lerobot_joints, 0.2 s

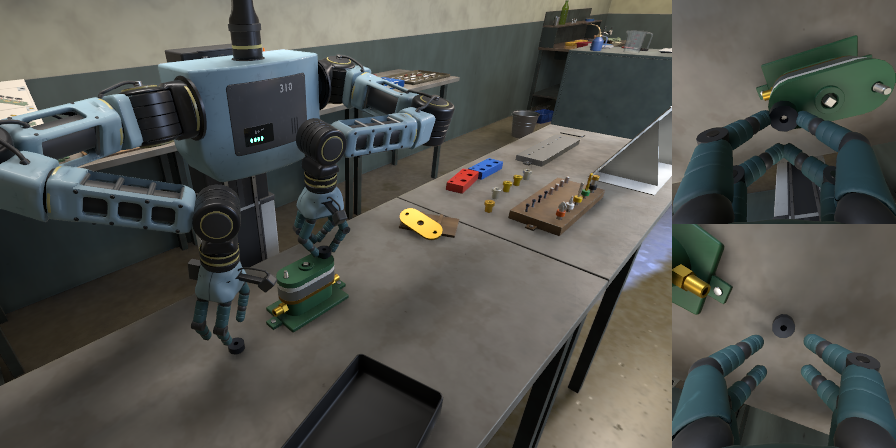R joints 102 76 -122 134 -100 79 -66, 315 -280 61, -10 -7 -99, 56 -83 0, 39, tips 18 -28 131, 19 27 131, -19 26 131, -19 -27 131. L joints 78 10 -87 108 -95 96 -10, 307 -44 117, -10 4 -99, -31 -95 0, 21, tips 19 18 130, 19 -19 130, -19 -5 126, -19 5 126. Torso joints 732. Base. Camera 834 -503 554, -63 60 -49, 70 72 -2
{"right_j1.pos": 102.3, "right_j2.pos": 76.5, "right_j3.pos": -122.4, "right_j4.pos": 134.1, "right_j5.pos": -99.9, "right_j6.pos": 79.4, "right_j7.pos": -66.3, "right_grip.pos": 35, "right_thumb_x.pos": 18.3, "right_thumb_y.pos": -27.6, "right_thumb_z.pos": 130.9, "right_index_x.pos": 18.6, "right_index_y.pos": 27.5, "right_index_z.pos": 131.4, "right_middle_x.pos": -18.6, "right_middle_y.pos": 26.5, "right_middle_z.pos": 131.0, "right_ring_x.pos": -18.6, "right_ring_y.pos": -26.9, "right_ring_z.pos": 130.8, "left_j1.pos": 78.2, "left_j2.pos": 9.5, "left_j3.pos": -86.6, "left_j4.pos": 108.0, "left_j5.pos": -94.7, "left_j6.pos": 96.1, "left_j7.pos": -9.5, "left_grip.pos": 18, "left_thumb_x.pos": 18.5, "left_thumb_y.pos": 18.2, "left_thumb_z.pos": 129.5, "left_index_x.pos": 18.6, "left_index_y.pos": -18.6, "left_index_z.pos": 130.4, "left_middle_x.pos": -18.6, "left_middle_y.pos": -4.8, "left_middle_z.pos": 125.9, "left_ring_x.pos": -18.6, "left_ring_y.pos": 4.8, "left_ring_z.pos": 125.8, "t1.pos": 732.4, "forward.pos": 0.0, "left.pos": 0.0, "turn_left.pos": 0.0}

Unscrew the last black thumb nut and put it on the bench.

{"right_j1.pos": 102.0, "right_j2.pos": 76.3, "right_j3.pos": -122.7, "right_j4.pos": 133.9, "right_j5.pos": -100.3, "right_j6.pos": 79.1, "right_j7.pos": -66.2, "right_grip.pos": 35, "right_thumb_x.pos": 18.3, "right_thumb_y.pos": -27.4, "right_thumb_z.pos": 130.9, "right_index_x.pos": 18.6, "right_index_y.pos": 27.4, "right_index_z.pos": 131.5, "right_middle_x.pos": -18.6, "right_middle_y.pos": 26.8, "right_middle_z.pos": 131.1, "right_ring_x.pos": -18.6, "right_ring_y.pos": -27.0, "right_ring_z.pos": 130.8, "left_j1.pos": 75.2, "left_j2.pos": 10.1, "left_j3.pos": -84.4, "left_j4.pos": 109.1, "left_j5.pos": -97.8, "left_j6.pos": 94.8, "left_j7.pos": 26.2, "left_grip.pos": 5, "left_thumb_x.pos": 18.6, "left_thumb_y.pos": -10.3, "left_thumb_z.pos": 114.7, "left_index_x.pos": 18.6, "left_index_y.pos": 24.5, "left_index_z.pos": 101.4, "left_middle_x.pos": -18.6, "left_middle_y.pos": 23.0, "left_middle_z.pos": 104.7, "left_ring_x.pos": -18.6, "left_ring_y.pos": -23.0, "left_ring_z.pos": 104.7, "t1.pos": 734.9, "forward.pos": -0.2, "left.pos": 0.2, "turn_left.pos": 0.0}
